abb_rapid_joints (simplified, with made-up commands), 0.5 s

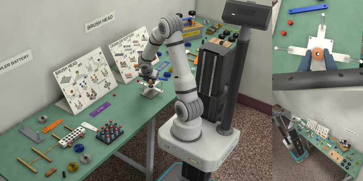R joints 110 22 128 -63 27 112, -185 -406 90, -47 -12 -88, -25 97 0, 29. Torso joints 416. Base. Camera 1220 591 1239, -64 -51 -58, -62 78 0
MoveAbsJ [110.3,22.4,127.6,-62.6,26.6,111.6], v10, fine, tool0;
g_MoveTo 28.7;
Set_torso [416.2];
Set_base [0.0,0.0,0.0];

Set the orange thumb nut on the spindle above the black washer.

MoveAbsJ [110.2,24.0,128.1,-66.3,25.8,115.9], v30, fine, tool0;
g_MoveTo 22.8;
Set_base [0.1,0.0,0.0];
